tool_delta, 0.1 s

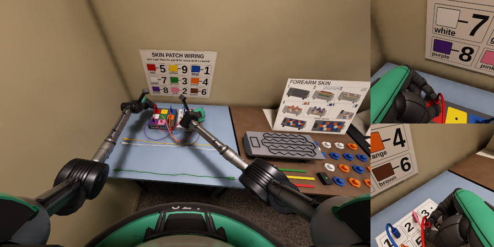R 47 539 523, -28 77 58, 90 0 43, 1, tips 14 34 125, 16 56 126, 6 45 63, -10 43 57, -22 41 51. L -192 536 589, 56 76 33, 50 0 -86, 0, tips 14 -36 124, 16 -58 126, 7 -45 64, -10 -43 57, -22 -42 51. Base. Head 0 49. Camera 618, 0 77 64, 100 0 0

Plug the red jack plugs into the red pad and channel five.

R500500500500500500499t501507498i501491497m500500502r500499502l500500501 L499500500500500500499t501494498i501507498m500500501r500501502l501501502 E500500
